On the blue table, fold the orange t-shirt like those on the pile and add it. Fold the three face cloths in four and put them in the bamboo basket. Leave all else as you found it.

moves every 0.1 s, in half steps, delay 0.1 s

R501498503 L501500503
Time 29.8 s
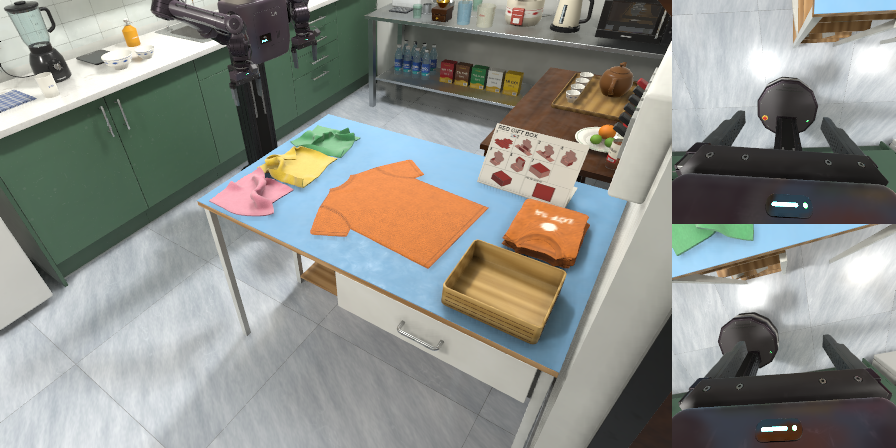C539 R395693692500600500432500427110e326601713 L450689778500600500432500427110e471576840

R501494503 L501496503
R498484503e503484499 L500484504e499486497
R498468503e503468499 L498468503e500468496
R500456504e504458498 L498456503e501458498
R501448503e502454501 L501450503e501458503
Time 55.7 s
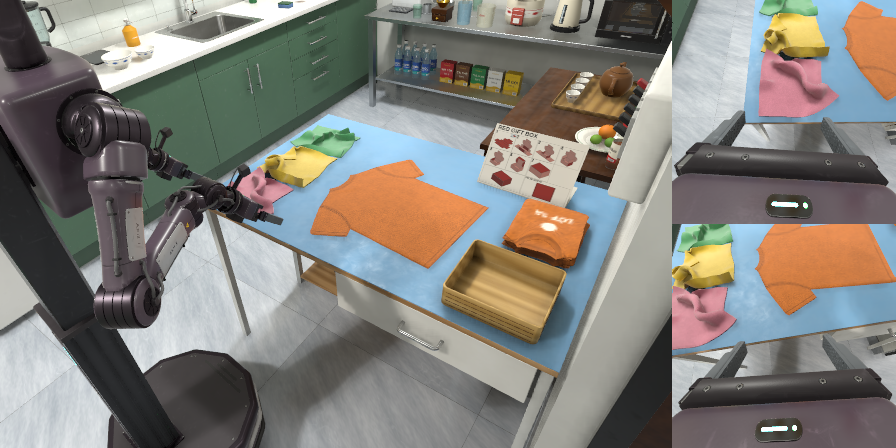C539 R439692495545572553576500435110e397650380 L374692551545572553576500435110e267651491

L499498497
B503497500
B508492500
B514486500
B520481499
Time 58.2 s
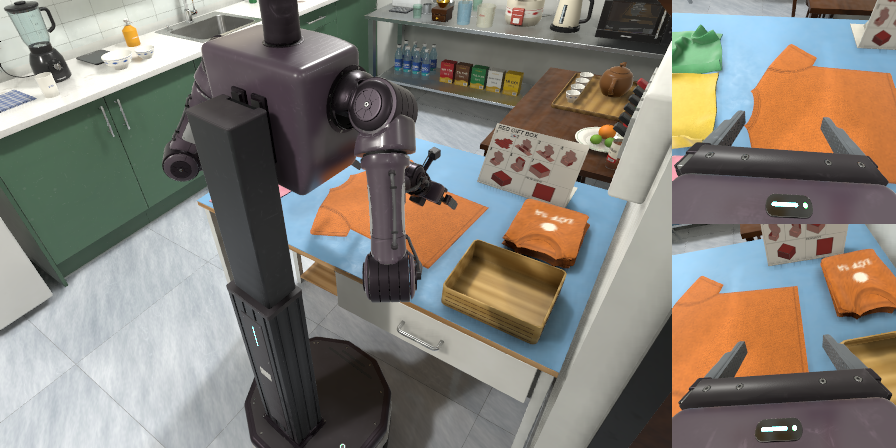C539 R561692505545572552575501434110e517650390 L497692561546572552575501434110e388650504

B505495500
hold
hold
hold
hold
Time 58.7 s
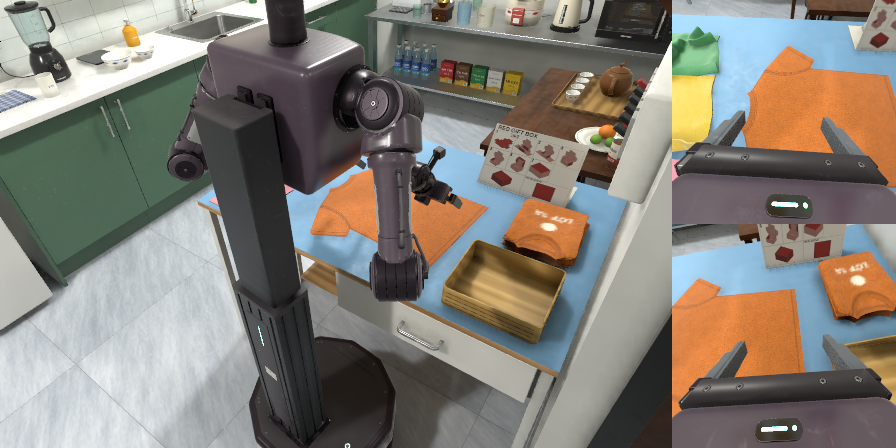C539 R562692505546572552575500434110e519650390 L498692561546572552575500434110e390651504

hold
R493502489499500502497 L490502482499500502497
R482504480499500502490 L476504462499500502490
R476508471497500501500 L465510443497500501500
R473514464496500502487 L458514434496500502483
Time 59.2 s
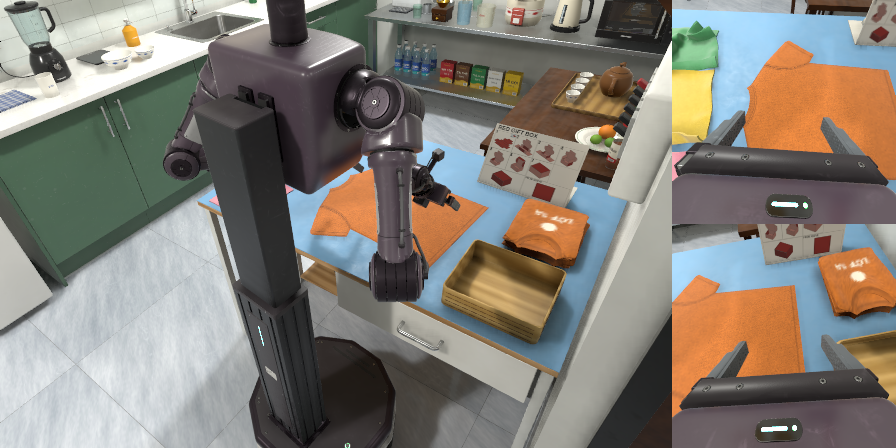C539 R559693502545573551575500434100e518648387 L495693554545573551575500434105e386647501

R470522461495500504500 L456522430495500504500
R471528463495500504492 L459526430495500504492
R473532467495500504500 L461532434497500505500
R475536468495500504492 L462536439497500505492
R476540471495500504500 L466540448495500504500
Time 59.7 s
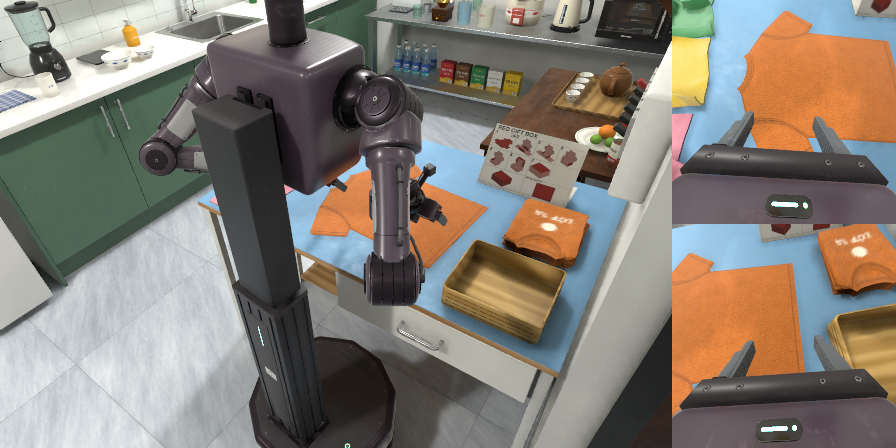C539 R552701492542577548575500434077e516642381 L483701536542577548575501434077e379638494

R480542476495500504493 L472542454495500504493
R484544481495500504500 L475544461495500504500
R489546484495500504492 L481546467495498504492
R490548486495500504500 L486548477495500504500
R494548491495500504500 L491550485495500504500
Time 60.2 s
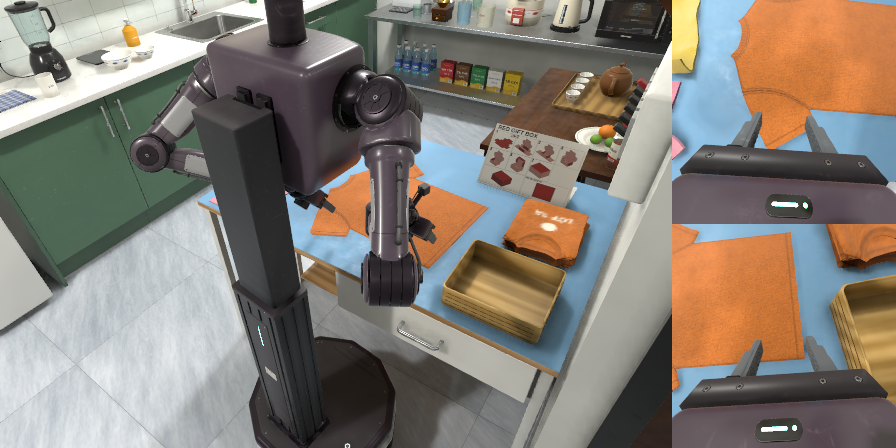C539 R548714486539581544575500434062e514641380 L477714526539580545575500434062e377636492

R498552496 L495552492496500502500
R498556499499500502500 L499554497496500502500
R498554499 L500554500
R500546500499500502497 L498548499500500500497
R500536500 L498536499500500500497
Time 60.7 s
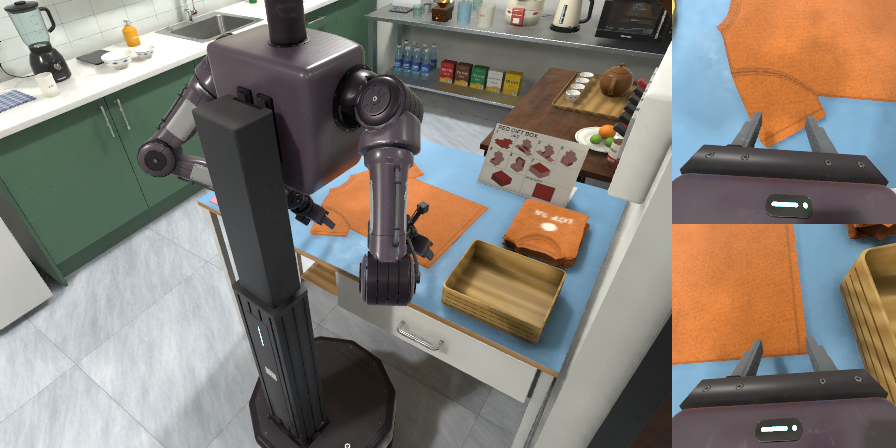C539 R547728486538582543575500434062e514645384 L476728525538582543575500434062e381640492

R498524499500500500500 L500524500
R497512501 L499512502
L499504502500500500497
R500500500
hold
hold
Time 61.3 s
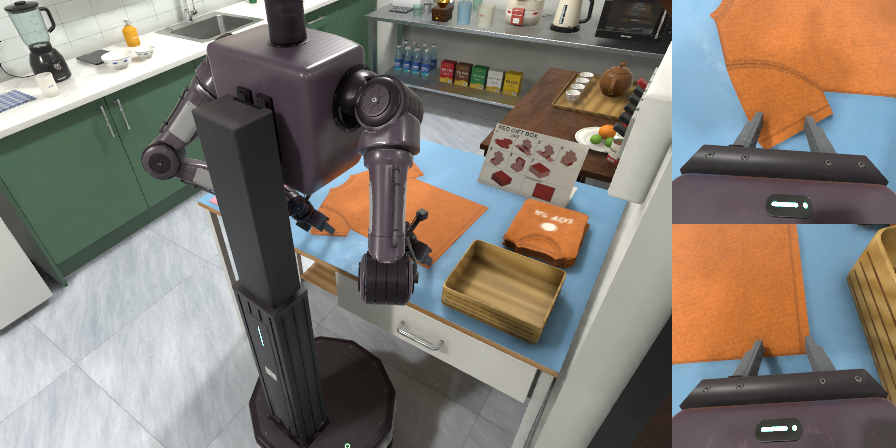C539 R547732486538582543575500434059e514646385 L476732525538582543575500434059e382641492

hold
hold
hold
R500500500
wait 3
R502502501 L500502500
R502506501 L500504500
R502508501 L500504500
R502506501 L500504500
R502506501
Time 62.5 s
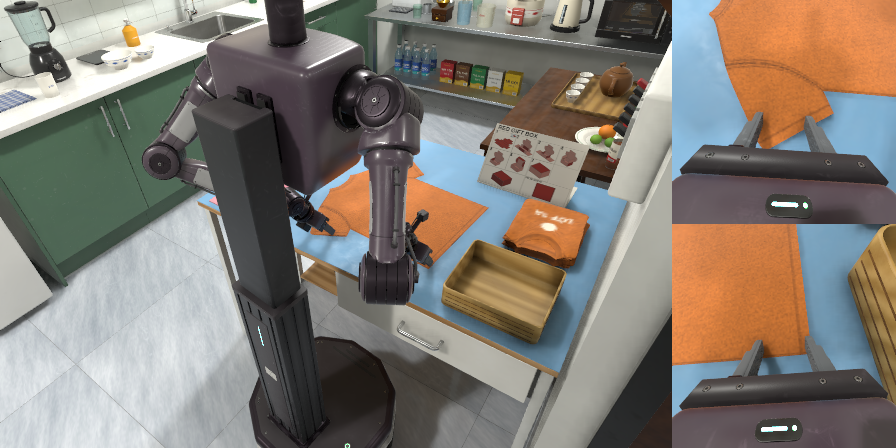C539 R548733486538582543575500434059e514646385 L476732525538582543575500434059e382642492

L502502501
R500504500
L502502501
hold
L501504503
R502506501
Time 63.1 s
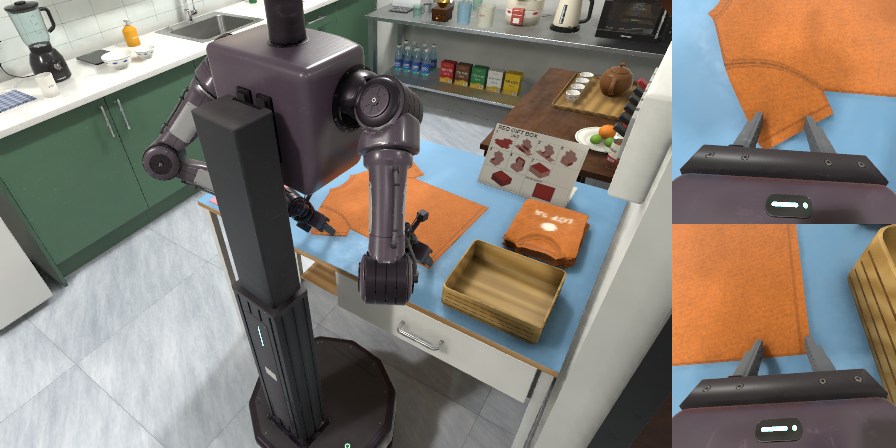C539 R548733486538582543575500434059e514646385 L477732525538582543575500434059e383642492

hold
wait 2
R500506500500500500493 L500504500500500500493
R499504502
R496506502499500502490 L499504502499500502490
R494506506
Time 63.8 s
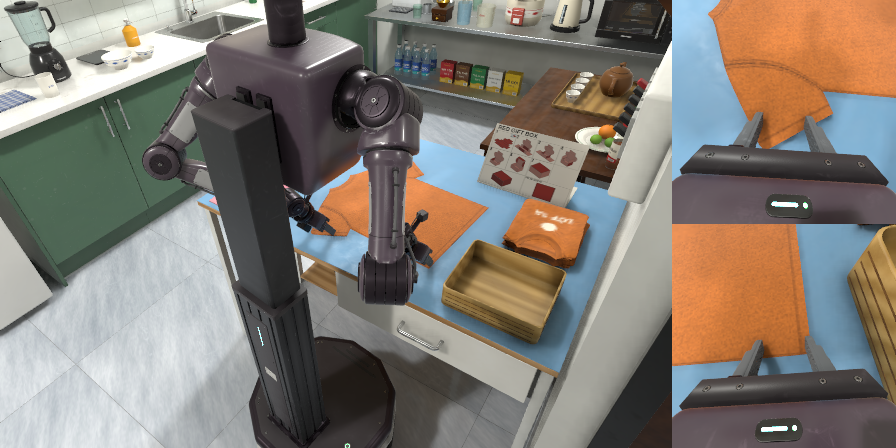C539 R548733486539582543575500434059e514646386 L477732525538582543575500434059e383642492

R494506506499500502490 L499506502500500500490
R495506504 L500506500500500500490
R495506504499500502490 L498504499499500502490
R494506506499500502490
R495506504500500500496 L499506502499500502494
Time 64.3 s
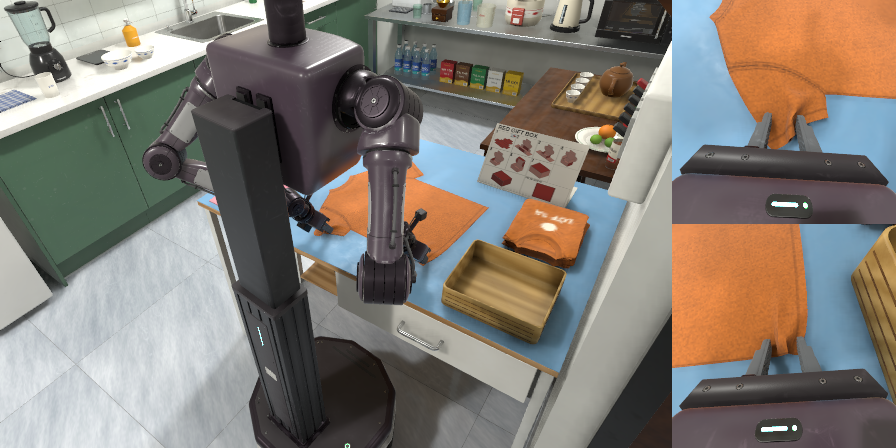C539 R547733488538582543575500433033e513647387 L477732525538582543575499434034e383642492

R493506503
R493506503499498502492 L497504501501500503494
R494506506
R495506504499500502495 L498506499500500500493
R493506503
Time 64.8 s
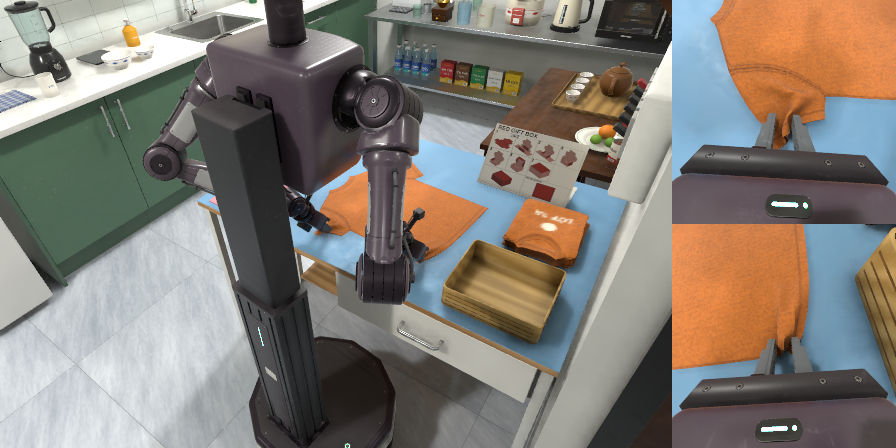C539 R545733489538582543575500434017e512648387 L477732525538582543575500434017e383642492

R493508503499500502493 L497506501499500502494
R492508505
R493508503499500502497 L497506501499500502497
R495508504
R493508503
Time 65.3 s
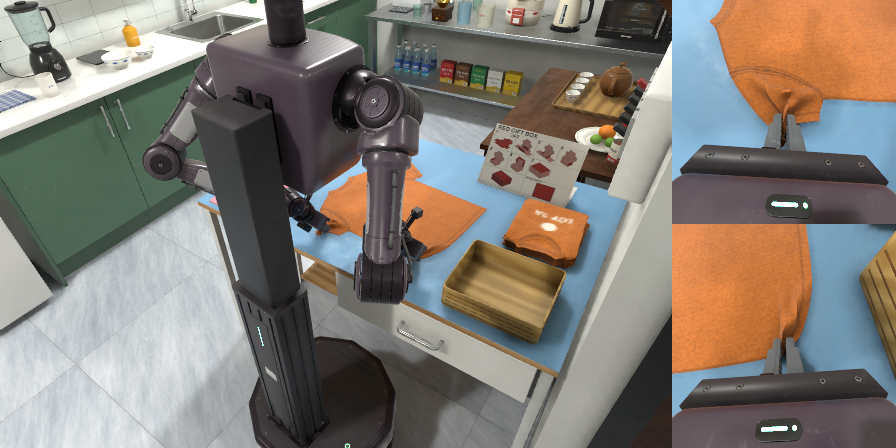C539 R544733490538582543575500434006e512648388 L477733525539582543575500434007e383642492

R492508505
hold
R494508501
hold
R497508501
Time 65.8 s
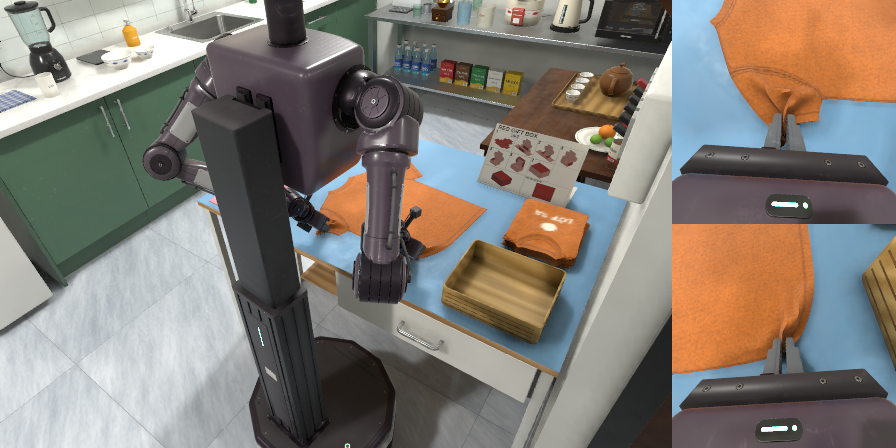C539 R544733491538582543575500433006e511649389 L477733525539582543575500434007e383642492

hold
hold
R497508501499500502495 L499506502
hold
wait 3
Le501504510
